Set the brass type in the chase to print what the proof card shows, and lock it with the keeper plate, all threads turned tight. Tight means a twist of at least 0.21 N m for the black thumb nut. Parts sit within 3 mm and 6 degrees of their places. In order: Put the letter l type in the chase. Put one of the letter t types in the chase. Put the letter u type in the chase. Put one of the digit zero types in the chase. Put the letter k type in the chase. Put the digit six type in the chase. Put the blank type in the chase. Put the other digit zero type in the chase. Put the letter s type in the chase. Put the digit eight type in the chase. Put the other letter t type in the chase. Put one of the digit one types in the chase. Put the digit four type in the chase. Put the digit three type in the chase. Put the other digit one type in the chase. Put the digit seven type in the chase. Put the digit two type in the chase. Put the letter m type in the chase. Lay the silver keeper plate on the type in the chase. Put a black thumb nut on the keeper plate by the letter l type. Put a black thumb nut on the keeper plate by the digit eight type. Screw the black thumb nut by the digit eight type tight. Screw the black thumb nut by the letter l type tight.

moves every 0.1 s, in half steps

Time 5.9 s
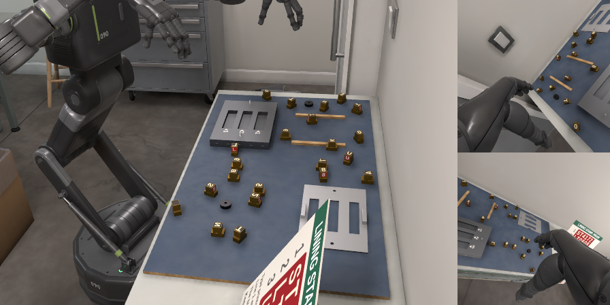C533 R456613537500600500587500450096t515488623i521606624m504606625r487607622l472604602e374599512 L531633626500600500413500549096t515512623i521394624m504394625r487393622l472396602e496626704

R497498501 L497498501
R499504502 L499502502e500510496
R499516502e510528499 L499516502e501530489
R499532502e515550497 L499534502e503552486
R500546500e515564494 L500548500e503566486
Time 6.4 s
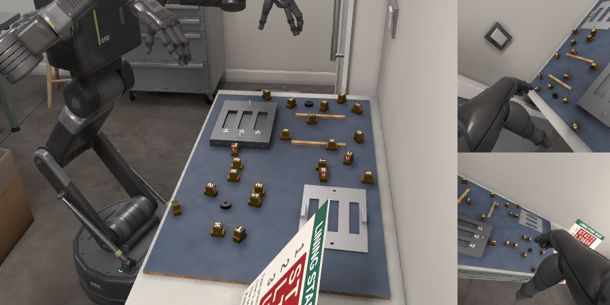C533 R456619537500600500587500450096t515488623i521606624m504606625r487607622l472604602e375604512 L531638626500600500413500549096t515512623i521394624m504394625r487393622l472396602e497632703

R500552500e510562494 L498552499e504566489
R497548501e510558494 L498548499500500500500e504562489
R497542501e510552494 L497542501e506556489
R499536502500500500500e512548495 L499536502e507552490
R499540502e514552496 L499540502e508556489
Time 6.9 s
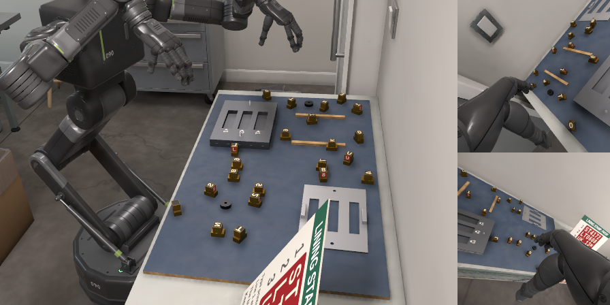C533 R456631537500600500587500450096t515488623i521606624m504606625r487607622l472604602e378619510 L531651626500600500413500549096t515512623i521394624m504394625r487393622l472396602e498648700

R499540502e515552494 L499540502e508558489
R497540501e515554494 L497540501e509558487
R496530503e516548495 L496530503e511552483
R495514504e515534497 Le510538482
Re508516498
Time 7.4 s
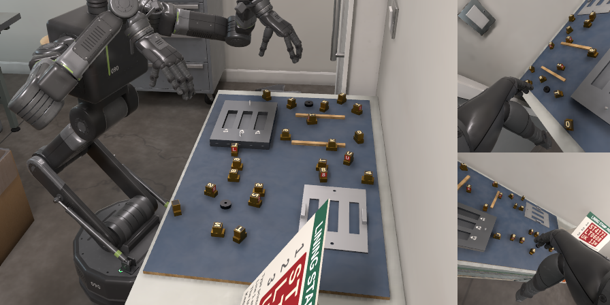C533 R456639537500600500587500450096t515488623i521606624m504606625r487607622l472604602e381632509 L531659626500600500413500549096t515512623i521394624m504394625r487393622l472396602e500662696

R496494503 L496494503
hold
hold
hold
hold
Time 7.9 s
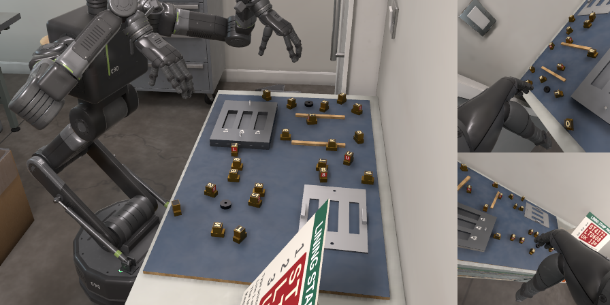C533 R456639537500600500587500450096t515488623i521606624m504606625r487607622l472604602e382632509 L531658626500600500413500549096t515512623i521394624m504394625r487393622l472396602e500662696

Li498500500m500512501r500507501l500501500
Li496500500m500543488r500533498l502518507
Li495500500m501559464r502562474l505549500
Lm502545454r502556453l507563475
Li498500500m502521464r503532451l505546452
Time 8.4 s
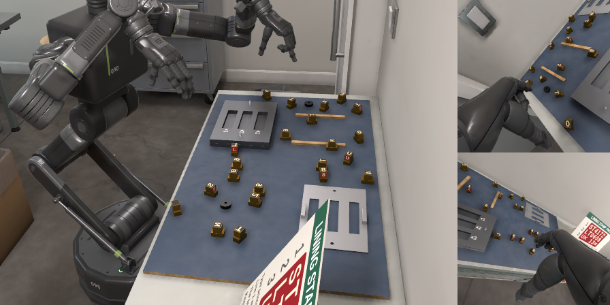C533 R456639537500600500587500450096t515488623i521606624m504606625r487607622l472604602e382632509 L531658626500600500413500549072t515512623i516396624m505454587r490458588l477455593e500662696

Lm501505484l503518460
Lm501502493r500501490l500500479
Lm500500496l501500496
Rm500499500 Lm500500497r500500498l501500498
Ri498500500m500488501r500494501l500499500 Ll501500498
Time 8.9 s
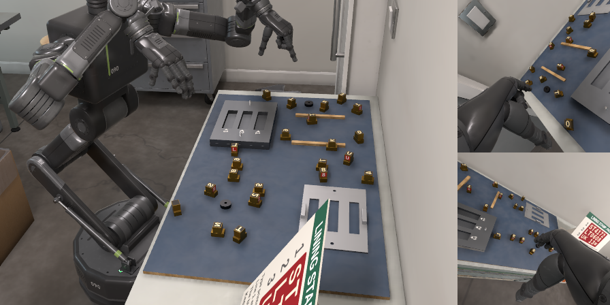C533 R456639537500600500587500450096t515488623i521606624m504606625r487607622l472604602e382632509 L531658626500600500413500549072t515512623i516395624m506456575r490460569l479462561e500662696

Ri496500500m500457488r500467498l502482507 Lr500500498l500499498
Ri495500500m502442464r502438474l505451500 Lr500500498
Rm502455454r502444453l507437475
Ri498500500m502479464r503468451l505454452
Rm501495484r502492471l503482460
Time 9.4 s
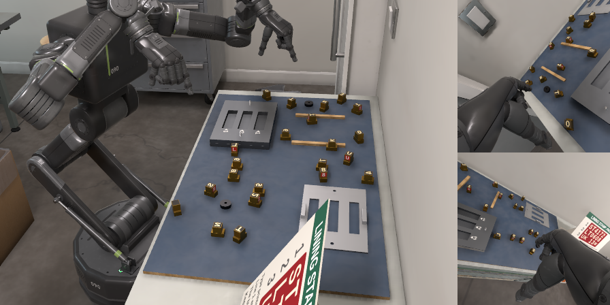C533 R456639537500600500587500450072t515488623i516604624m506545580r490540575l479537572e382632509 L531658626500600500413500549072t515512623i516395624m506456575r490460567l479461560e500663696

Rm500498493r500499490l501500479
Rm500499496l501500496
Rm500500497r500500498l501500498
R500500504503500499500r500500498l500500498
R501504510505498498500r500500498l500501498
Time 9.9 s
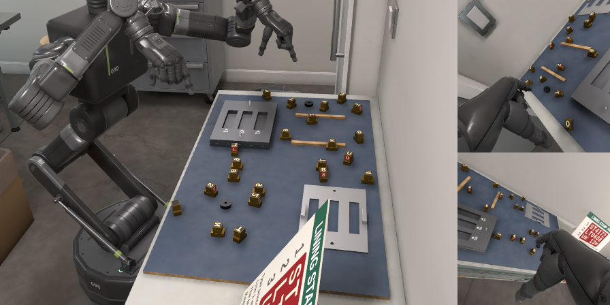C533 R456639538500600502587501450072t515488623i516605624m506544575r490540568l479538560e382632509 L531658626500600500413500549072t515512623i516395624m506456575r490460567l479461560e500663696

R502506517511496497500r500500498
R503508524517496498500e492504498
R503510531524494497500e489502499
R504510539531494497500r500501499e488506498
R505512546536494497500e490514497
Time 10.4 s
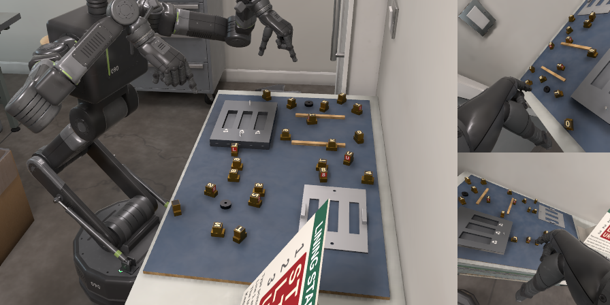C533 R458642547502597522589508456072t515488623i516605624m506544575r490540567l479539560e380634508 L531659626500600500413500549072t515512623i516395624m506456575r490460567l479461560e500663696

R505508553542496498500e489514496
R502502558549496497500e481510497
R501494562557498499500e480514496
R499486565564500499500e479514497
R500474564570504501500e477516497
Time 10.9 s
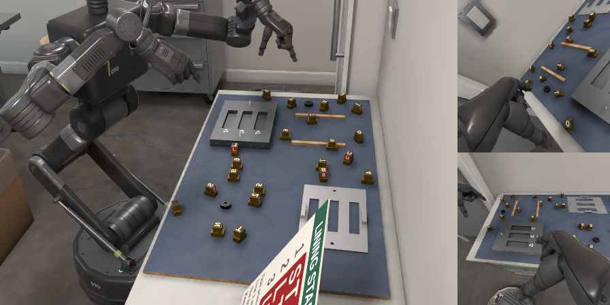C533 R459640564503575567590527466072t515488623i516605624m506544575r490540566l479539560e375637507 L531658626500600500413500549072t515512623i516395624m506456575r490460567l479461560e501663696

R500460559576508503500e474514497
R502448551583510506500e474518497
R504436539590514510500e470518497
R506424522593518514500e473516499
R512420502597520519500e469514499
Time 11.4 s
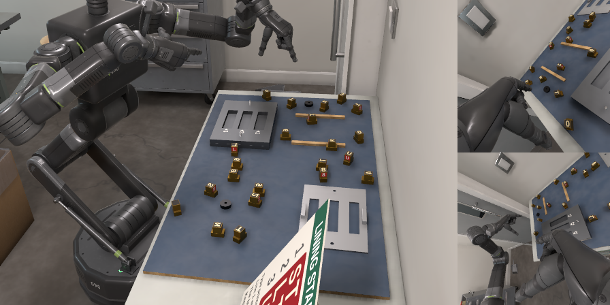C533 R461622576511506599583554488072t515488623i516605624m506544575r490540566l479539560e369641507 L531659626500600500413500549072t515512623i516395624m506456575r490460567l479461560e500663696

R517416482601522523500e470512500
R523422462600524529500e470510500
R527434446601522537500e477506501
R527448437599518540500e477506501
R527464433599516545500e477504501
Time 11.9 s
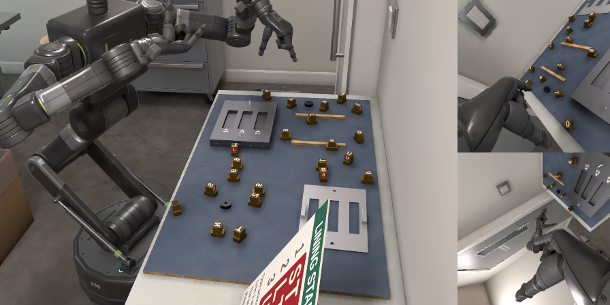C533 R469602561539433563565569532072t515488623i516605624m506544575r490540566l479539560e362643507 L531658626500600500413500549072t515512623i516395624m506456575r490460567l479461560e500662696

R529480434598512546500e486502501
R529498438594506549500e490498501
R529512447593502551500e488494500
R527522455592498552500e493494501
R525538461591496554500e493492501
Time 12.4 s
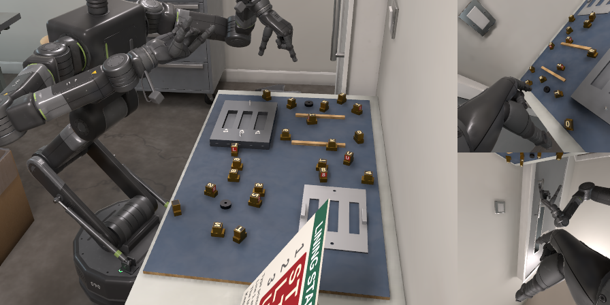C533 R478605544575434499538541583072t515488623i516605624m506544575r490540566l479539560e358642507 L531658626500600500413500549072t515512623i516395624m506456575r490460567l479461560e500662696

R522548469589496555500e493490501
R518556476587498554500e493488501
R516566484588500557500
R513570493587500558500
R507578504585502562500
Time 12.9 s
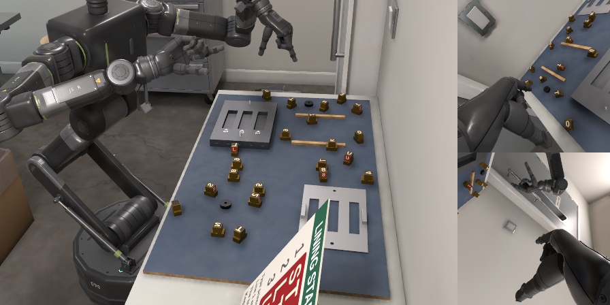C533 R484624537595496468531483594072t515488623i516605624m506544575r490540566l479539560e357640507 L531658626500600500413500549072t515512623i516395624m506456575r490460567l479461560e500662696

R501580519583504565500
R492582532580508571500e510482499
R481582544574512574500e514478499
R471572550562514570500e522480501
R466560550551514566500e525478500
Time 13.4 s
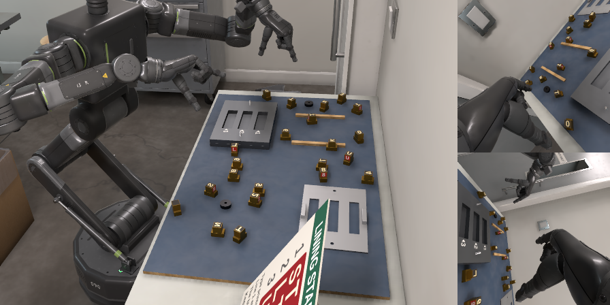C533 R479649547570570482561456566072t515488623i516605624m506544575r490540566l479539560e360635507 L531658626500600500413500549072t515512623i516395624m506456575r490460567l479461560e500662696

R461548547540514560500e524476502
R456540542531516556500e520474502
R455532537522516551500
R456528531516516545500
R458522527514514542500
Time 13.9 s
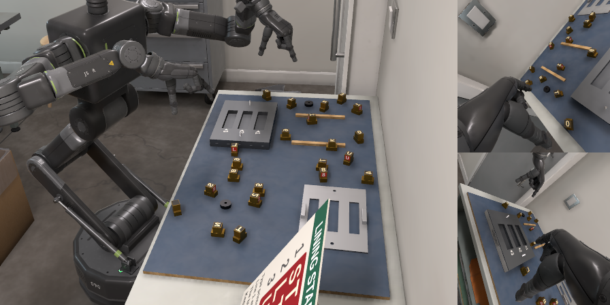C533 R467659557532595495584474548072t515488623i516605624m506544575r490540566l479539560e365630508 L531658626500600500413500549072t515512623i516395624m506456575r490460567l479461560e500662696

R461516522510514535500
R464512517506512531500
R467508514505512525500
R474506511503510520500e505484503
R480504507502506517500
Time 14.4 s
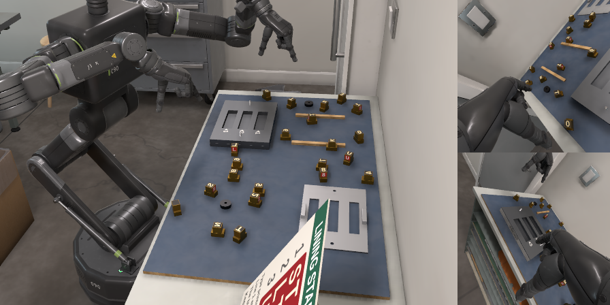C533 R457663561504600500593496536072t515488623i516605624m506544575r490540566l479539560e368626508 L531659626500600500413500549072t515512623i516395624m506456575r490460567l479461560e500663696

R485502506500504512500
R491500504
R495498502499502502500
R497498501
hold
hold
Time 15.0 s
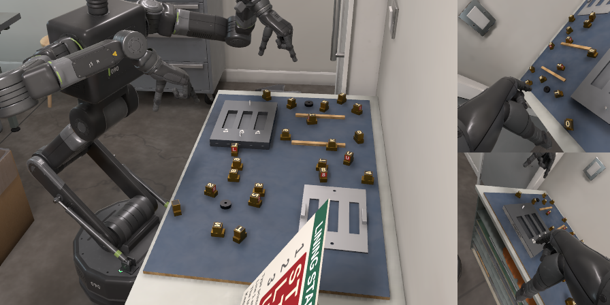C533 R455664562500600500594500534072t515488623i516605624m506544575r490540566l479539560e369625509 L531658626500600500413500549072t515512623i516395624m506456575r490460567l479461560e501663696

hold
hold
R496496503
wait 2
L499498502501502498500
Rt500506501i499495501 L498502499501514498500t500494501i499505501e499496515
